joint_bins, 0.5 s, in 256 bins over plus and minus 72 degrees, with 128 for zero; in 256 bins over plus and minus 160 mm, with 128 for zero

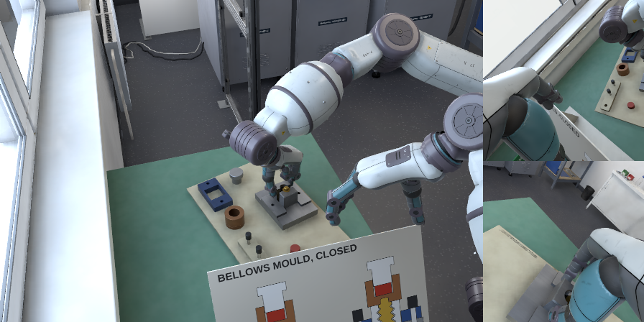R joints 150 10 -122 70 -57 111 2, 793 -67 72, 1 0 -100, -69 -73 -1, 24, tips 22 27 153, 22 86 155, 9 56 79. L joints 151 64 -70 120 90 -101 55, 603 273 343, 0 0 -100, -100 0 0, 119, tips 21 14 152, 30 -130 154, 6 -130 154. Torso joints 276. Camera 728 901 998, 13 -75 -65, -99 -14 -4

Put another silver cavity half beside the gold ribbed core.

128 128 129 130 129 128 130 20 128 128 128 128 128 128 128 128 128 128 128 128 128 128 128 128 255 128 128 128 128 128 128 128 128 128 128
